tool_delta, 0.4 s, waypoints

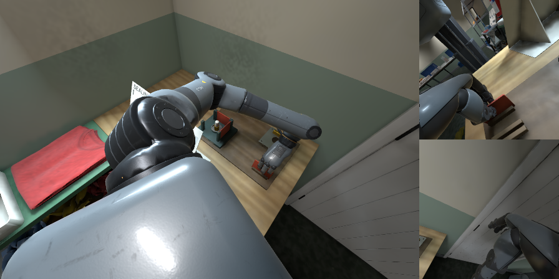R 472 138 212, 0 100 0, 86 0 51, 96, tips 17 -13 122, 29 106 123, 6 107 125, -18 107 121. L 227 626 300, -5 100 -5, 68 7 73, 2, tips 17 -37 123, 24 -55 124, 6 -55 124, -13 -40 66. Base. Head 59 55. Camera 698, 0 82 57, 100 0 0

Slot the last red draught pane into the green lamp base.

R500500500 L500499487500500500498t502489496i500505498m500505497r500500497 B500500500 E500500
